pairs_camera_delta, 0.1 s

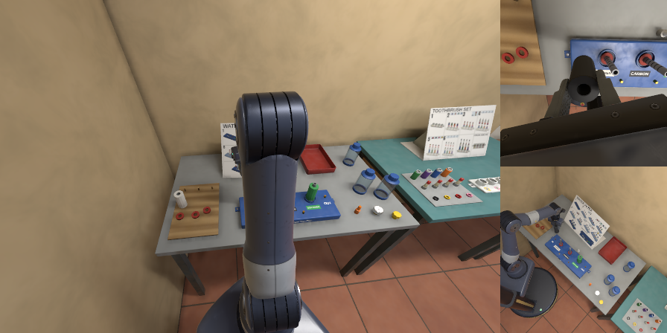R -11 18 739, 0 74 67, 91 -27 31, 38. Base. Camera 731, 0 -74 -67

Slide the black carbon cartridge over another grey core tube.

position x=+54 y=-4 z=-3 rotation rx=+0.0 ry=+3.7 rz=+3.3 grip=-38 | base forward=+0 left=+0 turn_left=+0.0
